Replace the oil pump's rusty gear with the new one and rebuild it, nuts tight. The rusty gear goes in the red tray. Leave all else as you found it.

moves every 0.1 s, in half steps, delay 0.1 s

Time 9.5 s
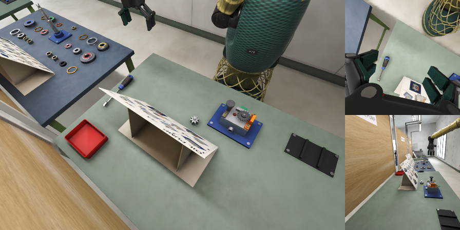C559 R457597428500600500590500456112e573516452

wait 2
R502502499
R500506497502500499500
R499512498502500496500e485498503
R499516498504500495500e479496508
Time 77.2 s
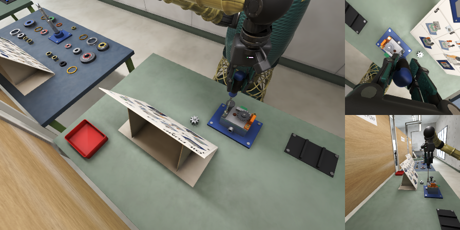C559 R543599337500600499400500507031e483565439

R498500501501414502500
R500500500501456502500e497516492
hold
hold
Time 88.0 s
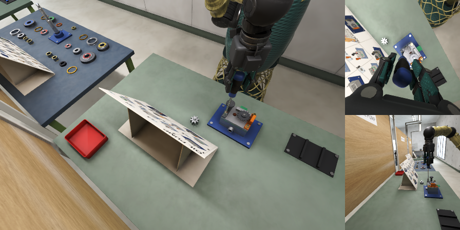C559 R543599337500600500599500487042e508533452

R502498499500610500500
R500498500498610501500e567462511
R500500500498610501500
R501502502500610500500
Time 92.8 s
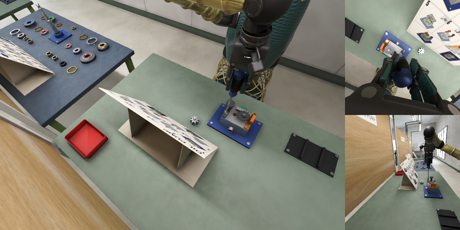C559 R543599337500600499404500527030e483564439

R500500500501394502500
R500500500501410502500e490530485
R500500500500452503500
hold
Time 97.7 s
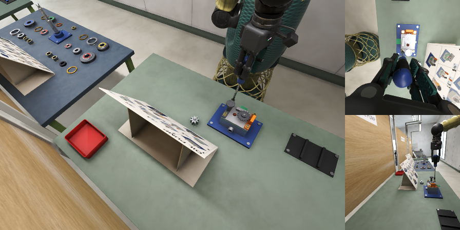C559 R552595349500600500421500439030e572511465

R504510502499500498500
R503510500
R500508500
hold
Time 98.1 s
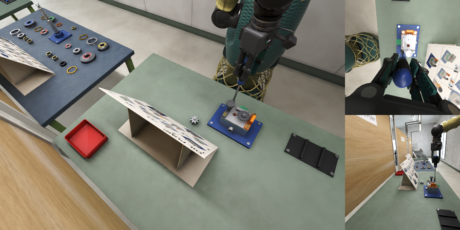C559 R553597349501600499421500439030e571511465

hold
R500502503
R498502504
R500502503
R502504499
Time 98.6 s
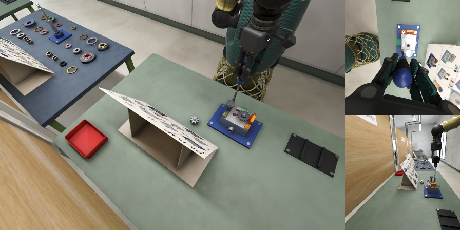C559 R552597350501600499421500439030e571510465

hold
hold
hold
hold
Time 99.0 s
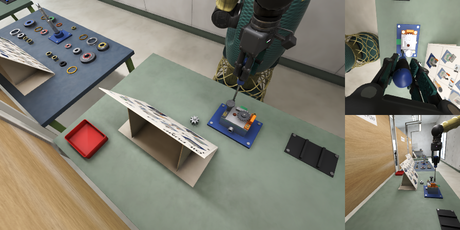C559 R552597349500600499421500439030e572511465

R500508500
R502514499
hold
hold
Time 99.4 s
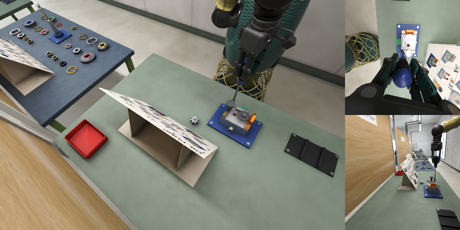C559 R553597349500600499421499439030e572510465

hold
R499514498502496499500
R499514498502490499500
hold
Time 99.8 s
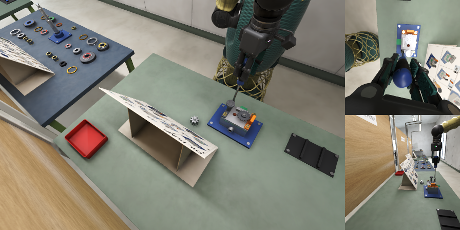C559 R552599349500600499422500437030e571511465

hold
hold
hold
R500500500500452500500e446500507
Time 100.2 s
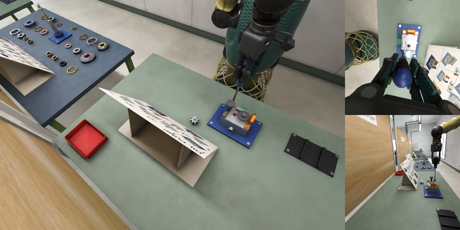C559 R552599349500600499424500436030e570511464

R503500500500406500500
R498500501499390498500
R499500498500388497500e383514505
R502498499500388497500
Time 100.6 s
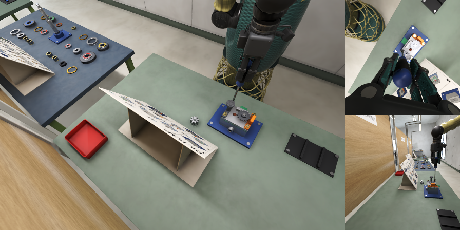C559 R552599349500600500479500402031e556511466

R500498500499390496500e390526500
R501498502498390497500
R501498502498390497500e398536495
R502498499498390497500
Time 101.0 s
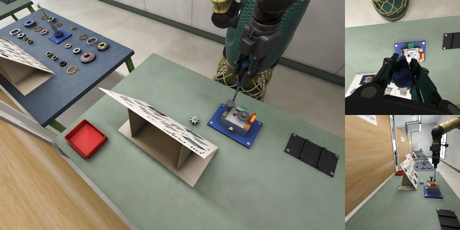C559 R552599349499600500559500419030e533516465

R502500499499390496500e406544486
R502500499499390496500
R502500499499390496500e417550483
R500500500499390496500
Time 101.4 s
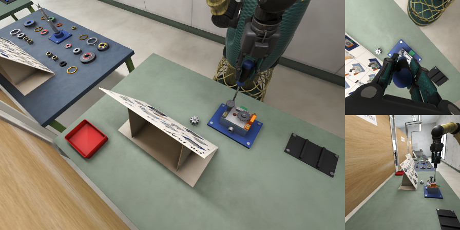C559 R552599349499600500599501489030e515525462

R500500500499390496500e427554481
R503500500499390496500
R503500500499388496500e442554478
R503500500499388498500e446554477
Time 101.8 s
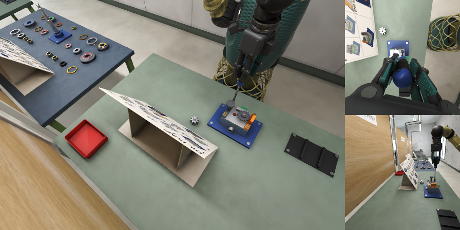C559 R552599349500600499575500566030e501535458

R502500499499390498500
R502500499500390497500e457552474
R502500499499390498500
R500500500499390498500e464550477
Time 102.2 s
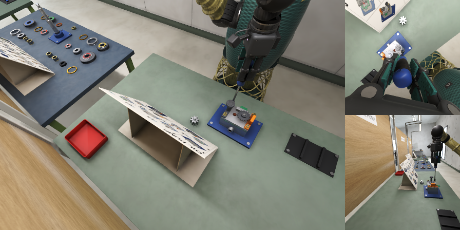C559 R552599349500600500500500600030e491546452

R500500500499388498500
R502500499499388498500e468550476
R502500499499390498500
R502500499497390500500e475546479
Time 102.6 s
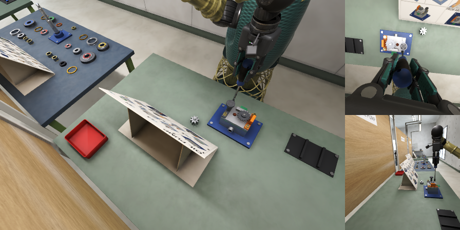C559 R552599349500600500426500567030e484556447

R501500502496390498500
R500502500498392497500e479544481
R502500499499398498500e484542477
R502502499499426498500
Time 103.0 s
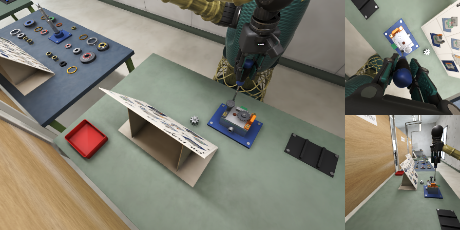C559 R552599349501600500400501492030e480565443

R502500499499462498500
R501500502499480498500
R503498500500482500500
R503498500500482500500
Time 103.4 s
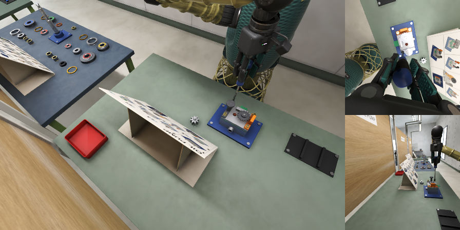C559 R552599349501600499407501463030e478570440

R502500499500484500500
R500500500500484500500e497512492
R500500500500482500500
R500500500500482500500
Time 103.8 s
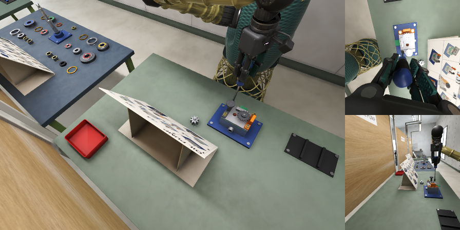C559 R552599349501600500413501451030e478571439

R500498500500484500500
R503498500500484500500e496518488
R506498501498482501500e489562461
R502500499500484500500e485598444
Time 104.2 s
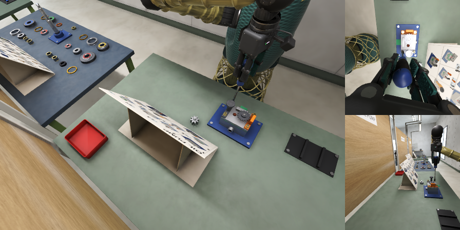C559 R553599349500600500420500440030e477573438

R496502498500492497500e489574461
hold
hold
hold
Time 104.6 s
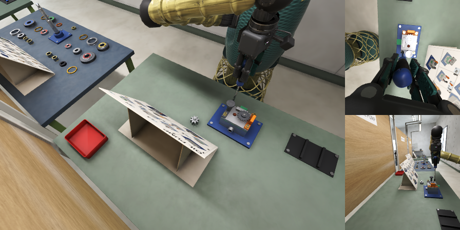C559 R552599349502600500423501436030e475587430

hold
hold
R500498500498498501511
hold
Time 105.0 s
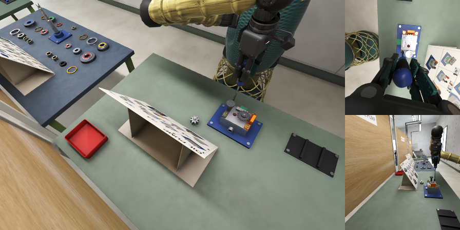C559 R552599349501600500424501436031e475587430

R502500499500500500500
hold
R500498500
R500496500501500502500
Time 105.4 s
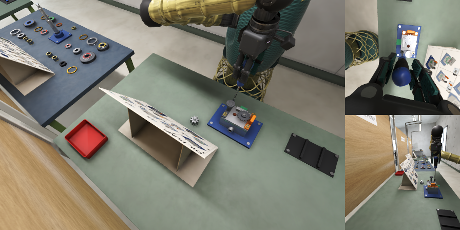C559 R552599349501600499424500435042e475587430

R500494500501524502500e503496500
R502498499500566500500
R500500500500596500500e502472516
R500498503500604500500
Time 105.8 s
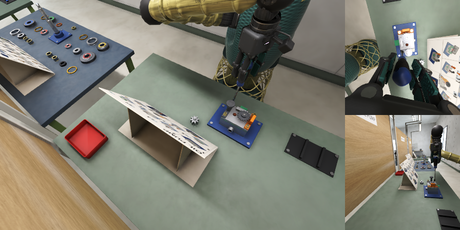C559 R552599349500600500407500463042e476585431

R500500500500604500500e504468519
R501498502500606500500
R502498499500606500500e507466520
R501498502499606498500e506468518
